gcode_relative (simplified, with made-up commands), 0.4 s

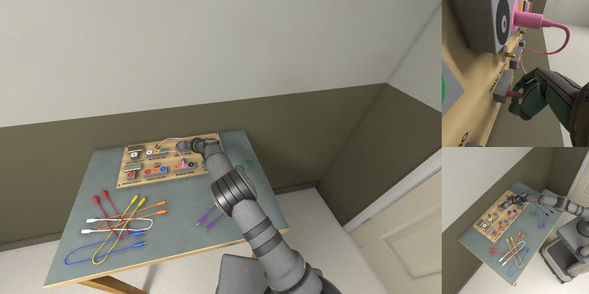R 606 432 44, 75 29 -60, -25 96 14, 0, tips 10 30 89, 16 47 92, 5 37 53. Base. Camera 20 172 654, 69 10 -71, 15 -99 0

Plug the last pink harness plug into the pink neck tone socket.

G91 G1 X0.7 Y-0.2 Z15.6 A-0.7 B0.1 C0.8 S4.3
M100 (thumb) -1.9 -9.5 3.4
M100 (index) -1.4 9.7 3.4
